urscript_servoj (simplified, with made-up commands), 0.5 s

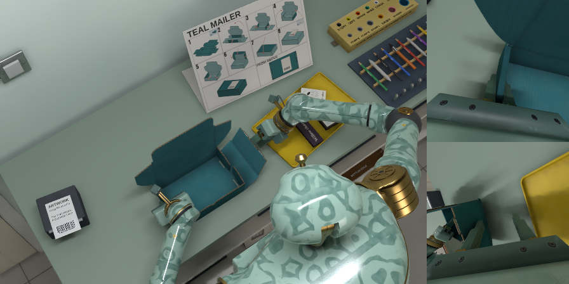R joints 45 55 -65 95 106 -54 41, 462 -206 53, 19 61 -77, -1 -79 -62, 62. L joints 23 23 -48 106 29 -91 79, 470 127 23, 58 -1 -81, -1 -100 1, 9. Torso joints 384. Base. Camera -100 333 1570, 38 -26 -89, -57 -82 -1
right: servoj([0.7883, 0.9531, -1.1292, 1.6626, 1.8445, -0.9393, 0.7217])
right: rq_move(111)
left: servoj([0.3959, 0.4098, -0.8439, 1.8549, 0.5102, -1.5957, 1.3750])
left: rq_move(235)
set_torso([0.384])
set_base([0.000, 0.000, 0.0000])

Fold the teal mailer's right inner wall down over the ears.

right: servoj([0.7323, 0.8517, -1.1021, 1.6683, 1.8240, -0.8024, 0.7030])
right: rq_move(118)
left: servoj([0.3890, 0.4181, -0.8646, 1.8236, 0.4445, -1.5239, 1.3788])
left: rq_move(240)
set_base([0.000, 0.000, 0.0002])
